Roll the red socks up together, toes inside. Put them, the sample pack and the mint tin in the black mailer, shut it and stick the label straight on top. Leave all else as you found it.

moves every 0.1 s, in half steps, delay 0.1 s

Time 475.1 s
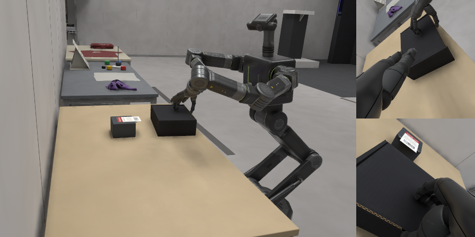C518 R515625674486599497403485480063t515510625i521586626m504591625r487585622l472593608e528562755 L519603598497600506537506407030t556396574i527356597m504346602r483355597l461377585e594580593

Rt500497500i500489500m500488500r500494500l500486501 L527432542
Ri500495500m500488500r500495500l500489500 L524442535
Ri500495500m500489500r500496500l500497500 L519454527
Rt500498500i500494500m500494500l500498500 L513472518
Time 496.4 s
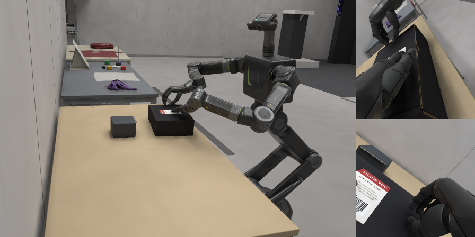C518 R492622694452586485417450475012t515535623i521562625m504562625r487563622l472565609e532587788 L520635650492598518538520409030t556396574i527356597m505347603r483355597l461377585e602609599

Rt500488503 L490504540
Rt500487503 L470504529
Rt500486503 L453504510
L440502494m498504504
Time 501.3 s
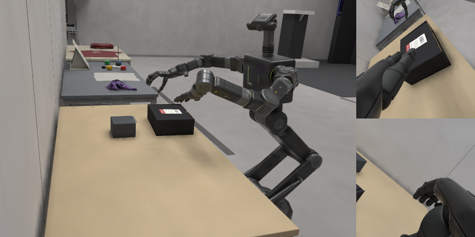C518 R469608736450581469432441457070t515504624i521589626m504589626r487590622l473588609e556575826 L522606601494599513538514409030t556396574i527356597m505347602r483355597l461377585e599586591

done
